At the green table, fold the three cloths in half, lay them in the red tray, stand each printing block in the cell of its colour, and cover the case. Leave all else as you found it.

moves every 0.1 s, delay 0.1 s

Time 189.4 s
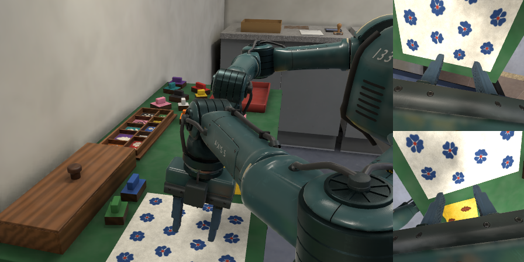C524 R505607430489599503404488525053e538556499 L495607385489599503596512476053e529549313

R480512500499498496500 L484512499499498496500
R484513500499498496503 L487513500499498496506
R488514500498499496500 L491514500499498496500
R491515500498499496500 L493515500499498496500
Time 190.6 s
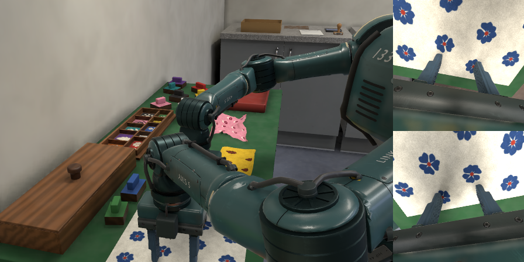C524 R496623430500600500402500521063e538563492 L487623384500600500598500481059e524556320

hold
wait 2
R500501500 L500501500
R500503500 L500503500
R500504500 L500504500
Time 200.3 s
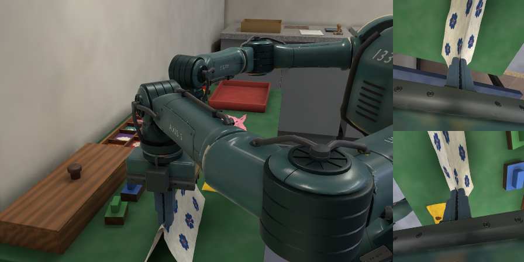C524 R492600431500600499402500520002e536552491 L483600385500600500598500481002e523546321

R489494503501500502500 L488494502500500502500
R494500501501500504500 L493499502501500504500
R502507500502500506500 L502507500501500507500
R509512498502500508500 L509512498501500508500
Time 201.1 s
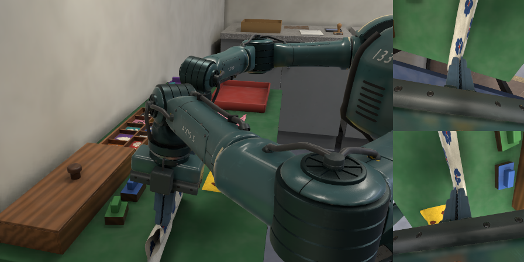C524 R491602431487599502403487520002e536552494 L482602385487599503597513481002e526548317

R514511497501500505500 L515511497501500505500
R515511497501500505500 L515511497501500506500
R516512496501500505500 L516512496501500506500
R517512496502500506500 L517512496501500506500
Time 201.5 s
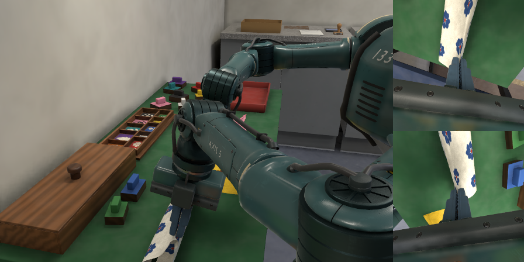C524 R498607429478597504405478520002e537554497 L489607384478597504596522481002e530550312

R517512496502500506500 L517513496501500506500
R517512497501500506500 L516513496502500506500
R517513497501500505500 L517513497502500505500
R516513497501501504500 L516512497501500504500
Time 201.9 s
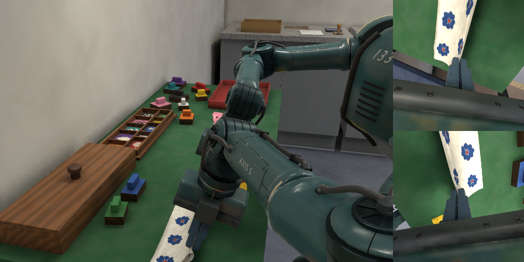C524 R505612428470595506407469519002e538556497 L496612382470595506593531481002e535552308

R515512496501500503500 L515511497500500503500
R514511497500500503500 L514511497500500503500
R513510497500500503500 L512510497501500503500
R512509498501500502500 L511509497501500502500
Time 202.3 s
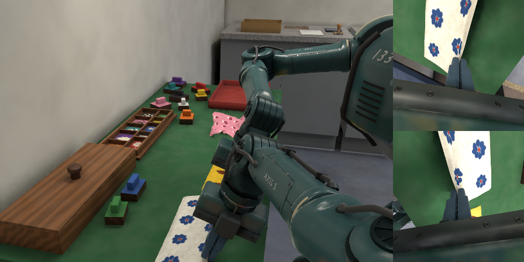C524 R511617427464593507409464519002e538559497 L503617381464593507591536482002e539554305

R510508498501500502500 L510508498500500502500
R508507498 L509507498500500502500
R508506498500500502500 L508506499501500502500
R507505498 L507505499
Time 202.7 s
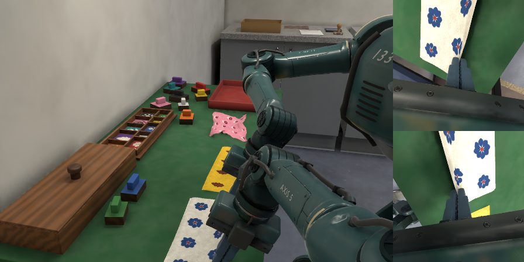C524 R515621426462592508410461519002e538561496 L507621380462592508590539482002e541555304

R504503499 L504503499500500501500
R501501500
hold
hold
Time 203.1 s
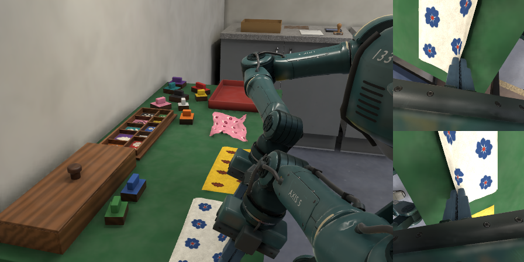C524 R517622425461592508410460519002e538562495 L509622380460591508590541482002e542556303

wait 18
R500500500500500500514 L500500500500500500514
R500500500500500500505 L500500500500500500505
R500499500500500500506 L500500500500500500504
L500499500
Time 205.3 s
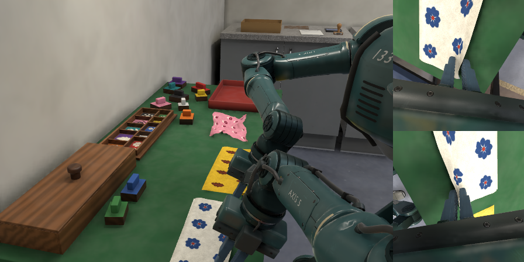C524 R517622425461592508410460519003e538562495 L509622380460591508590540482010e542556303

R500498500500500500510 L500498500500500500507
R501495500500500499500 L501495500500500499500
R502491500500500498506 L502492499499500498505
R504487499499500496500 L504487499499500496500
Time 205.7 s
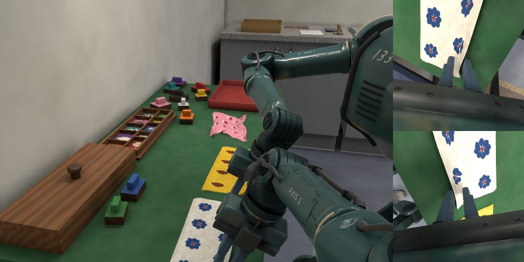C524 R517620425461592508410461519021e538562495 L509621380461592508590540482021e542555303

R504484499499500494503 L504483499499500493504
R501482500498500491500 L500482500498500490500e494490503
R495483501498500488504e501497505 L495484500497500488504e489489507
R489483503497500486500 L489483502497500487500
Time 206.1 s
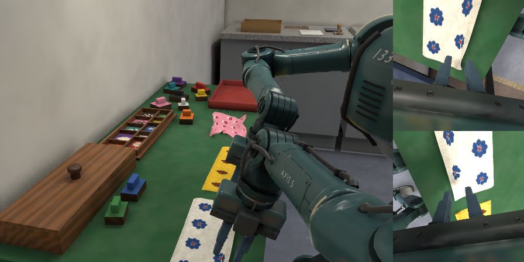C524 R518614425471596506407471520030e538559496 L510614380472596506594529481030e541552303

R484483504497500486504 L484482503497500486504
R479482504497500487500 L480482505497500486500
R477484504498500488500 L478484505497500487500
R479488505498500490500 L479487505498500490500
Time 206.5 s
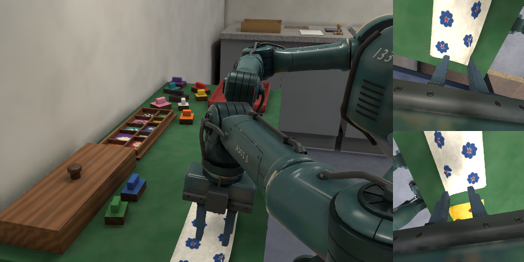C524 R511606426491600502403491521034e538557497 L503606381492600502598509481034e534549308

R483491504498500493500 L483491504499500493500
R491495502 L491495502
R497498500500500499505 L497499501499500499505
hold
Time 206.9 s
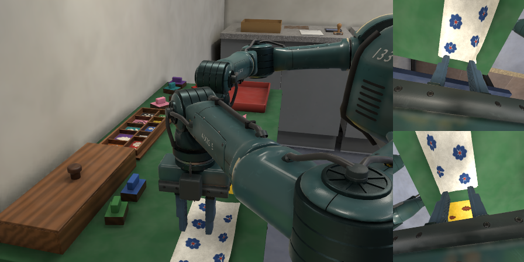C524 R506603428500600499402500521034e537555496 L497603382501600501598500481034e528548314

hold
R500501500500500500497 L500500500500500501497
hold
hold
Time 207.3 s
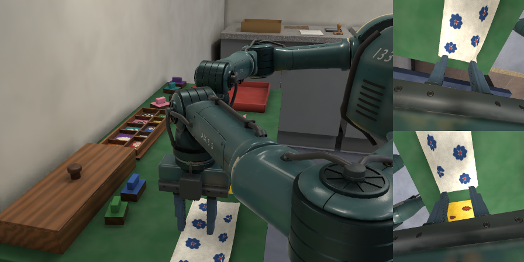C524 R506603428500600500402501521036e537555495 L497603382500600500598500481036e528548314

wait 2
B500498500
B500495500
L500500500 B500491500
B500488500
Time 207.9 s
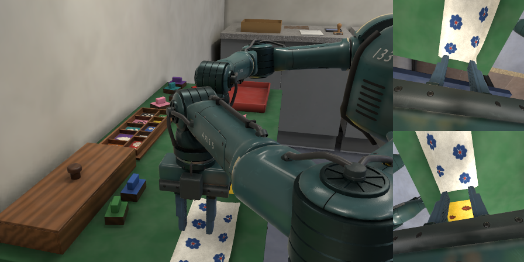C524 R506603428501600500402501521036e537555496 L497603383500600500598500481036e528548315

B500485500
B500482500
B500479500
B500477500
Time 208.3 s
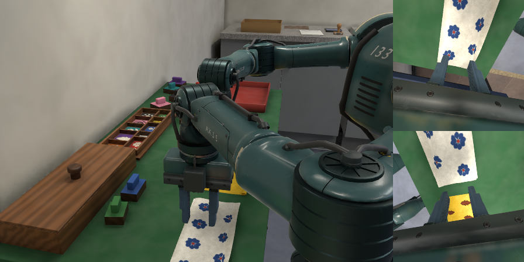C524 R507603434501600500402501521036e539555502 L499603389500600500598500481036e530548321

B500474500
B500471499
B500469499
B500467500
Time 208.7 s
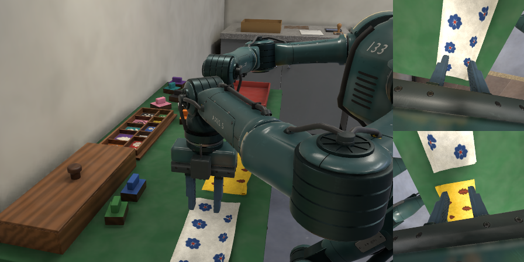C524 R509603443500600500402501521036e541555513 L501603398500600500598500481036e532548331

B500465500
B499463500
B499463500
B500461500
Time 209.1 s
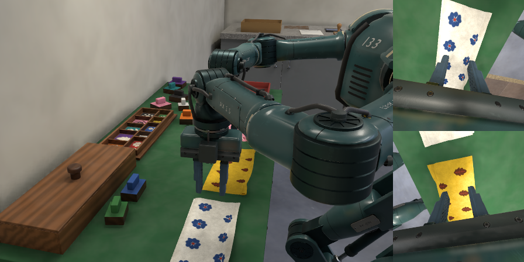C524 R513603459500600500402501521036e545555527 L505603414500600500598500481036e536548345

B500460500
B500460499
B500459499
B500459500
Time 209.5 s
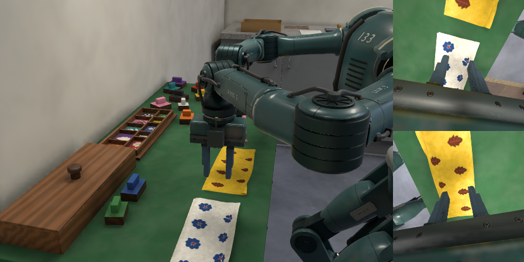C524 R517603475500600500402501521036e549555543 L509603430500600500598500480036e540548362

B500459500
B500460500
B500461500
B500461500
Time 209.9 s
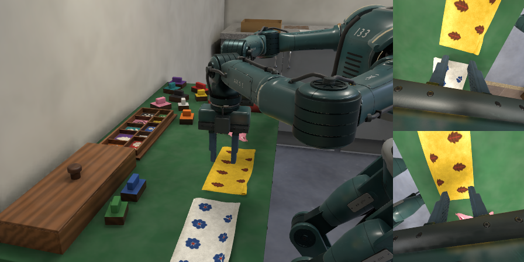C524 R522603492500600500402501521036e553555560 L513603447500600500598500480036e544548378

B500462499
B500464499
B500466500
B500468500
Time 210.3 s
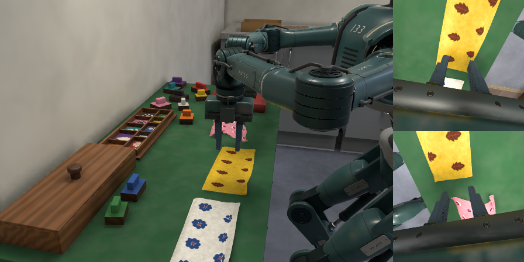C524 R525603508500600500402501521036e557555575 L517603462500600500598500480036e547548394

B499470500
B499472500
B500474500
B500477500
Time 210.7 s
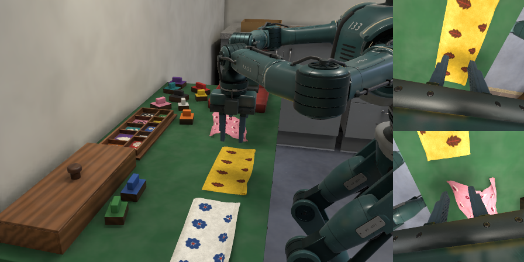C524 R529603520500600500402501521036e561555588 L520603475500600500598500480036e551548406

B500480500
B500484500
B500487500
B500489500
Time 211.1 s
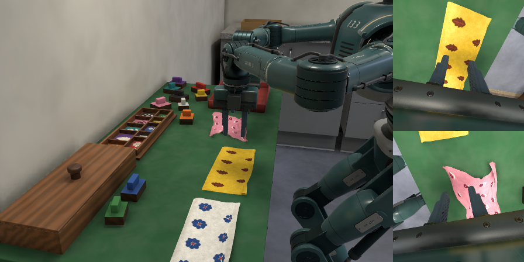C524 R531603528500600500402500521036e563555596 L522603483500600500598500480036e553548415

B500492500
hold
hold
hold
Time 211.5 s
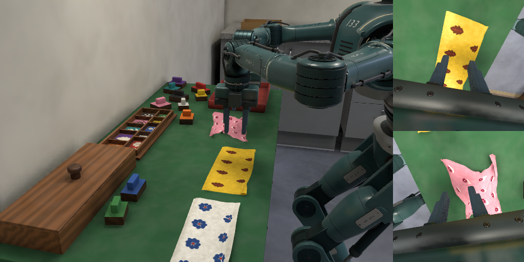C524 R532603532500600500402501521036e563555599 L523603487500600500598500480036e554548418

R495501508
R490503516500501500503
R485507523
R484510525500501500495
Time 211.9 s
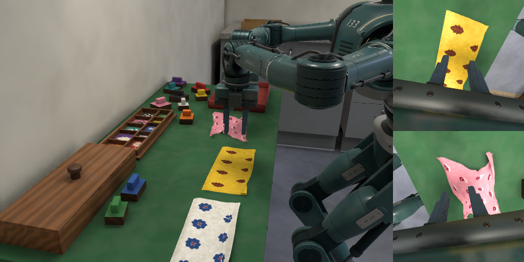C524 R530604535500600500402500522038e564555601 L523603486500600500598500480036e554548418

R485512524
R487514521500501501497
R489516518
R491517517501501500500
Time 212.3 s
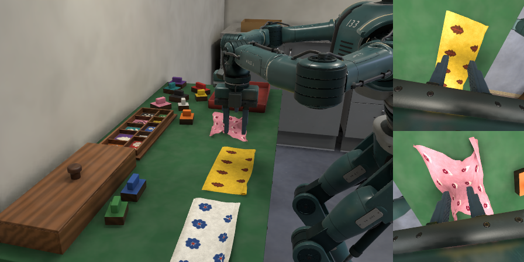C524 R523609544500600500403500523031e566557606 L523603486500600500598500480036e554548418

R493519514
R494521512500501500500
R496520509
R498517506
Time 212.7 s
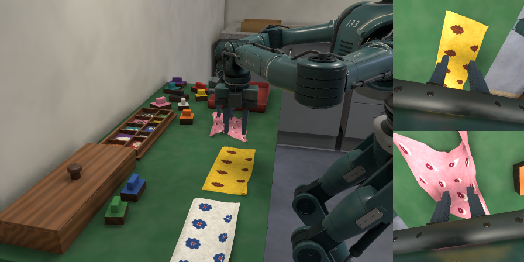C524 R520617550500600500403500524031e567561609 L523603486500600500598500480036e554548418

R499510502
hold
hold
hold
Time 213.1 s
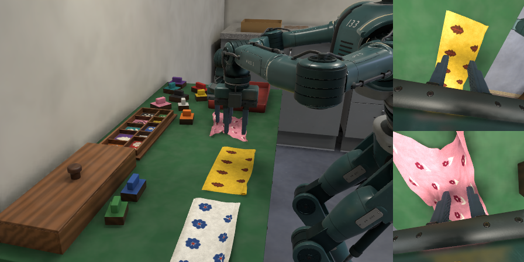C524 R520621552500600500403500524031e568563609 L523603486500600500598500480036e554548418

R500502500
R500504500
R500506500
R500506499
R500507499
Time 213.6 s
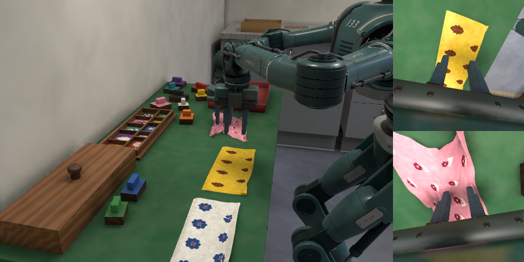C524 R520623552500600500403500524031e568564609 L523603486500600500598500480036e554548418

R500507500500500500497
R500509500500500500496
R500511500
hold
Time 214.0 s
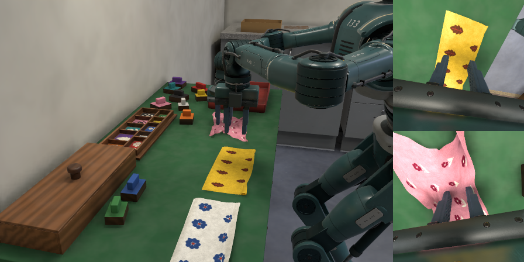C524 R520624552500600500403500524028e568564609 L523603486500600500598500480036e554548418

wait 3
R500512500500500500505
R500514500
R502515499
R502517499500500500497
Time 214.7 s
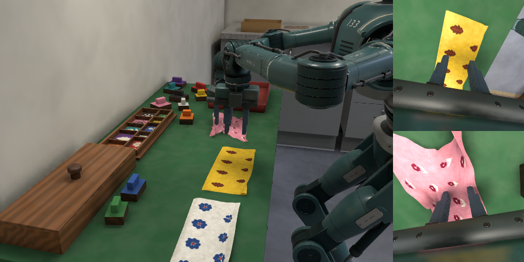C524 R519624552500600500403500524033e568564609 L523603486500600500598500480036e554548418

R502518499
R502520500
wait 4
R501520500500500500505
hold
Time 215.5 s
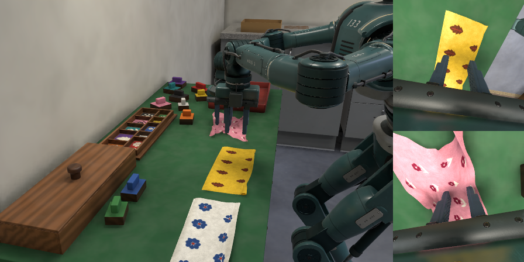C524 R519624552500600500403500524031e568564609 L523603486500600500598500480036e554548418

hold
R503520499
R503520499500500500503
hold
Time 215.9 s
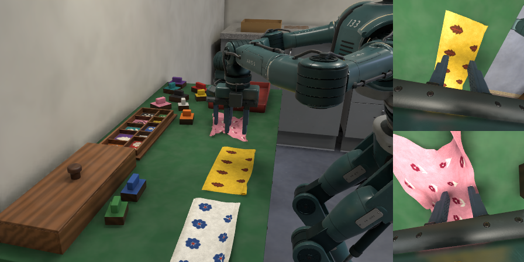C524 R519624552500600500403500524035e568564608 L523603486500600500598500480036e554548418

R504520499500500500504
hold
hold
hold
R505520499500500500504
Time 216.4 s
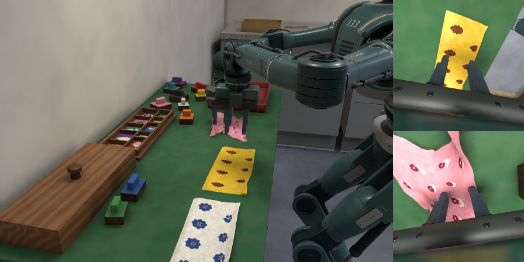C524 R518624552500600500403500524040e568564608 L523603486500600500598500480036e554548418

hold
hold
hold
R506520498500500499505
hold
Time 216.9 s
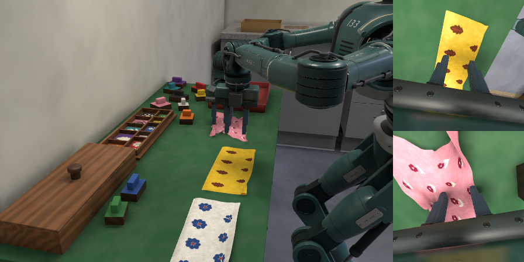C524 R518624552499600500403499524042e568564608 L523603486500600500598500480036e554548418

R508520498
hold
R508520498500500499504
hold
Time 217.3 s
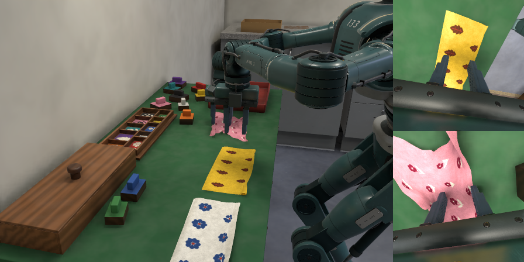C524 R517624553499600500403499524047e568564608 L523603486500600500598500480036e554548418

hold
hold
R509520498500500499505
hold
hold
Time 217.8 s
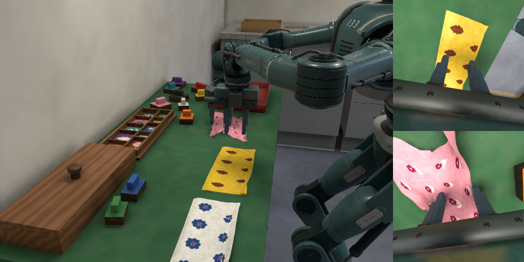C524 R517624553499600500403499524050e568564608 L523603486500600500598500480036e554548418

hold
R510520497500500499506
hold
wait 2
R511520497500499499505
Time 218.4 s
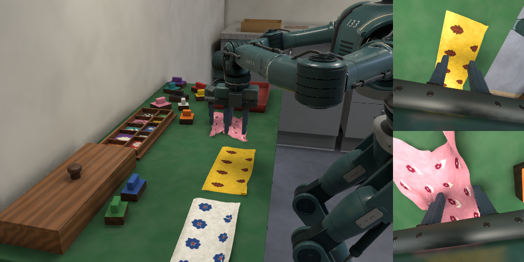C524 R517624553499600500403499525053e568564608 L523603486500600500598500480036e554548418

hold
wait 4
R509517498
R507514498500500498503
R505510499500500499503
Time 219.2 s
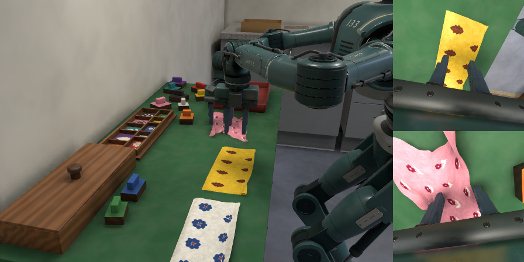C524 R517624553499600500403499524055e568564608 L523603486500600500598500480036e554548418

R504505499500500499504
R503500500
R502496500
R501490501
